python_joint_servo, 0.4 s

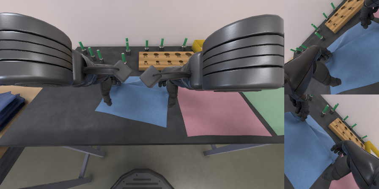R joints 134 40 -86 130 -102 87 -98, 468 -83 36, 2 0 -100, 99 17 2, 78, tips 15 0 125, 21 93 125, 4 93 125, -13 94 121, -28 94 107. L joints 138 43 -92 130 79 -83 80, 478 102 35, 1 -1 -100, -99 15 -1, 78, tips 15 0 125, 21 -93 126, 3 -94 125, -13 -93 122, -28 -95 107. Torso joints 76. Base. Head 0 31. Camera 261 0 298, 61 0 -79, 0 -100 0
right.servo_j([2.335, 0.695, -1.505, 2.276, -1.783, 1.523, -1.708])
right.gripper.move(0.078)
right.move_thumb(0.015, 0.000, 0.125)
right.move_index(0.021, 0.093, 0.125)
right.move_middle(0.004, 0.093, 0.125)
right.move_ring(-0.013, 0.094, 0.121)
right.move_little(-0.028, 0.094, 0.107)
left.servo_j([2.406, 0.757, -1.601, 2.267, 1.377, -1.443, 1.400])
left.gripper.move(0.078)
left.move_thumb(0.015, 0.000, 0.125)
left.move_index(0.021, -0.093, 0.126)
left.move_middle(0.003, -0.094, 0.125)
left.move_ring(-0.013, -0.093, 0.122)
left.move_little(-0.028, -0.095, 0.107)
torso.move(0.076)
base.move(0.000, 0.000, 0.000)
head.move(-0.001, 0.548)

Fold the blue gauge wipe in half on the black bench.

right.servo_j([2.334, 0.691, -1.506, 2.279, -1.785, 1.524, -1.702])
right.move_thumb(0.015, 0.000, 0.124)
right.move_little(-0.028, 0.094, 0.108)
left.servo_j([2.401, 0.757, -1.604, 2.262, 1.370, -1.440, 1.396])
left.move_thumb(0.015, -0.001, 0.124)
left.move_index(0.021, -0.094, 0.126)
left.move_middle(0.004, -0.094, 0.125)
left.move_ring(-0.012, -0.094, 0.122)
left.move_little(-0.027, -0.095, 0.107)
head.move(-0.001, 0.545)
